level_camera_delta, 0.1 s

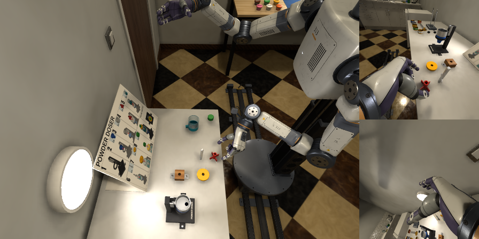R -29 392 779, -5 -10 -99, -100 0 5, 96, tips 15 -12 123, 21 106 124, 4 106 125, -13 107 122, -28 104 102. L 181 855 436, -64 76 -6, -10 0 100, 45, tips 15 -5 125, 15 -88 126, 6 -43 74, -10 -40 66, -21 -39 60. Camera 1734, -2 81 58, 100 2 0

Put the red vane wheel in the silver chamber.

R500500500 L494509499500500500487t500491500i500511500m500500500r500500500l501500500
